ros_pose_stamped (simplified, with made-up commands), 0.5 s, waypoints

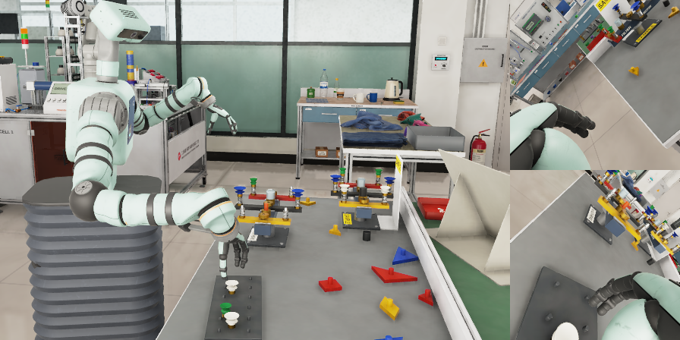R 358 -522 871, 0 0 -100, 58 82 0, 59, tips 13 3 104, 20 75 105, 5 75 105. L 400 411 1038, 0 0 -100, -98 17 0, 81, tips 13 10 103, 18 -89 104, 3 -90 105. Base. Camera 252 -1683 1382, 13 96 -23, 99 -13 1
right_pose: {position: {x: 0.3578, y: -0.5218, z: 0.8708}, orientation: {x: 0.304, y: 0.953, z: 0.001, w: 0.001}}
right_gripper: {position: 0.0592}
right_thumb: {thumb_x: 0.0128, thumb_y: 0.0030, thumb_z: 0.1042}
right_index: {index_x: 0.0200, index_y: 0.0748, index_z: 0.1051}
right_middle: {middle_x: 0.0050, middle_y: 0.0747, middle_z: 0.1050}
left_pose: {position: {x: 0.4003, y: 0.4110, z: 1.0384}, orientation: {x: -0.643, y: 0.766, z: 0.000, w: 0.000}}
left_gripper: {position: 0.0806}
left_thumb: {thumb_x: 0.0127, thumb_y: 0.0103, thumb_z: 0.1033}
left_index: {index_x: 0.0178, index_y: -0.0890, index_z: 0.1043}
left_middle: {middle_x: 0.0034, middle_y: -0.0895, middle_z: 0.1052}
base: {forward: 0.0000, left: 0.0000, turn_left: 0.000}

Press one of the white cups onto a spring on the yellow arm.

right_pose: {position: {x: 0.3575, y: -0.5209, z: 0.8326}, orientation: {x: 0.304, y: 0.953, z: 0.001, w: 0.000}}
right_gripper: {position: 0.0388}
right_thumb: {thumb_x: 0.0129, thumb_y: 0.0144, thumb_z: 0.1042}
right_index: {index_x: 0.0200, index_y: 0.0625, index_z: 0.1051}
right_middle: {middle_x: 0.0049, middle_y: 0.0634, middle_z: 0.1051}
left_pose: {position: {x: 0.4004, y: 0.4109, z: 1.0384}, orientation: {x: -0.643, y: 0.766, z: 0.000, w: 0.000}}
base: {forward: -0.0001, left: -0.0001, turn_left: 0.000}
